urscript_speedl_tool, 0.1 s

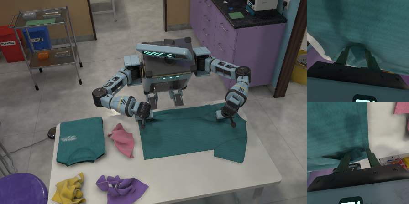R -122 1337 1372, -7 88 46, -99 0 -15, 50. L 371 1334 1359, -7 88 47, -99 1 -16, 49. Base. Camera 2172, -3 65 76, 100 5 0

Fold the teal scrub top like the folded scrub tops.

speedl(in_tool([0.019, -0.005, -0.068, -0.02, 0.26, 0.01]), a=5) # right
rq_move(140) # right
speedl(in_tool([0.027, 0.001, -0.071, -0.04, 0.25, 0.00]), a=5) # left
rq_move(140) # left
set_base([0.000, 0.000, 0.00])
